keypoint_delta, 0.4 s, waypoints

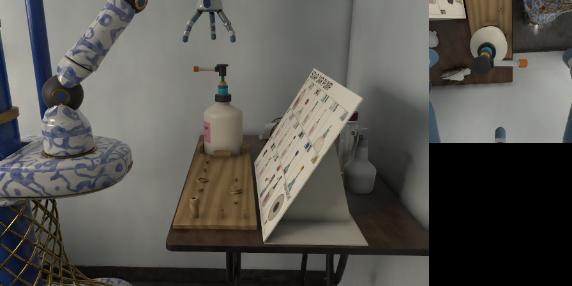R -14 63 1433, -1 100 1, -81 -1 59, 142, tips 0 -91 141, 78 45 141, -79 45 141. Base. Camera 476, 0 29 96, 100 1 0

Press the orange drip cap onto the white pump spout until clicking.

R499497492499500498499500498t500499500i500500500m501500501 B500500500
